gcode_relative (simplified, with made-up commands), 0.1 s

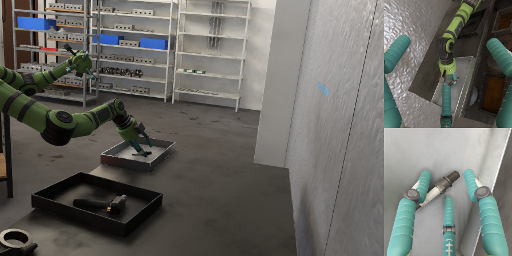R 669 -167 30, 61 5 -79, 79 7 61, 50. L 487 89 324, -21 -97 -12, -94 23 -26, 102. Camera 101 -1397 482, 52 82 -25, 85 -52 9

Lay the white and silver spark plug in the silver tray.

T1 G91 G1 X-2.1 Y-0.8 Z8.3
